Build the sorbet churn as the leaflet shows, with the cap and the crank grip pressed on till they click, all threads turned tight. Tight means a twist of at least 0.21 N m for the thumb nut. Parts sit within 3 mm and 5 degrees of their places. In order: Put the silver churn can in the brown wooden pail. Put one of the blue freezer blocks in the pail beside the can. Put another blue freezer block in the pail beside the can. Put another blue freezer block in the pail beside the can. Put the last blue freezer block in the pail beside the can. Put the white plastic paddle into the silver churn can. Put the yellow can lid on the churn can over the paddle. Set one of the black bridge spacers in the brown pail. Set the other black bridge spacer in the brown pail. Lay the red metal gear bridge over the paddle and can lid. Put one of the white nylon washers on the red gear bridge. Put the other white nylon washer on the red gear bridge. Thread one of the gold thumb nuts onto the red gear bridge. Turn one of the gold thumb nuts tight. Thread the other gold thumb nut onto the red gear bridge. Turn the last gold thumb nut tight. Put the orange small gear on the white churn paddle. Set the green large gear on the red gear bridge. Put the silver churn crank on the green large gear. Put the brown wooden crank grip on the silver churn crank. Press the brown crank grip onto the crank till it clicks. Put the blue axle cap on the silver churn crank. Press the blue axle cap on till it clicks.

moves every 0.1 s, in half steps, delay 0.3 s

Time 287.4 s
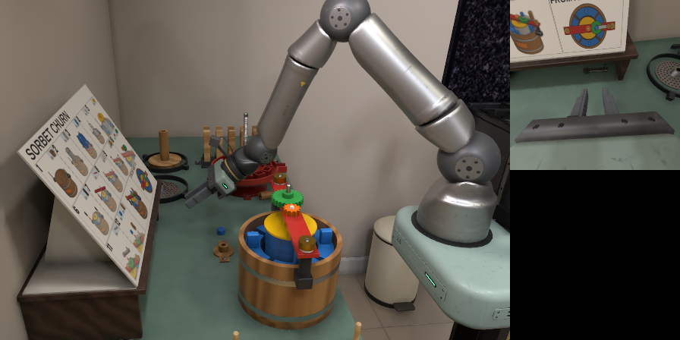C525 R457640490419559492491500600026e544523476

R451528505500506508500
R472514497
R489506497499500501500
hold
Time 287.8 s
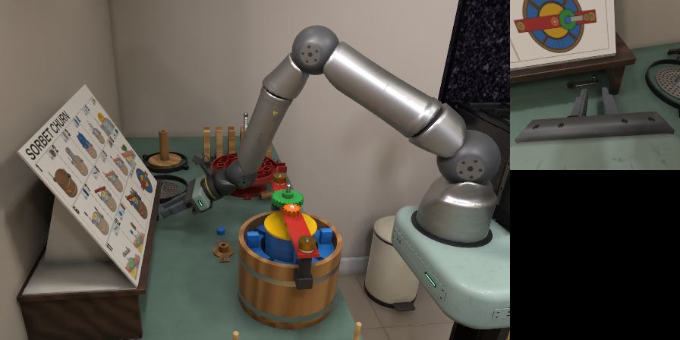C525 R441650495412548499499500600026e531540477

hold
R499500499
R482508499
R460520497
R448526499
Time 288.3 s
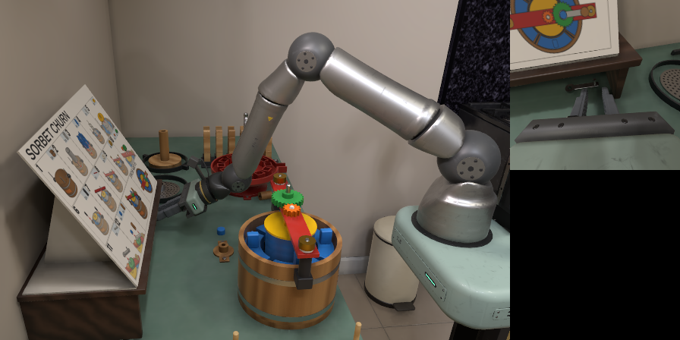C525 R438651495412547499499500600026e529544477

R448528499
R458524500
R470516499
R484506499
